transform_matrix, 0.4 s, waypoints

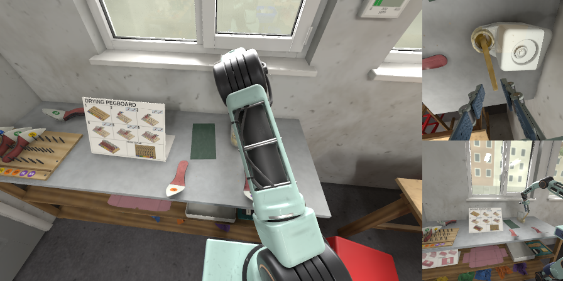R 665 3 198, 5 -38 -92, 99 13 0, 39. Base. Head 6 49. Camera -2 144 764, 66 7 -75, 10 -99 0
matrix: -0.120 0.991 0.053 0.665 0.914 0.131 -0.384 0.003 -0.388 0.002 -0.922 0.198; gripper: 0.039
base: 0.000 0.000 0.000
head: 0.101 0.852

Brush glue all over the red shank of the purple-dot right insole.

matrix: -0.135 0.991 0.000 0.670 0.991 0.135 0.013 -0.021 0.013 0.002 -1.000 0.209; gripper: 0.046
head: 0.098 0.850
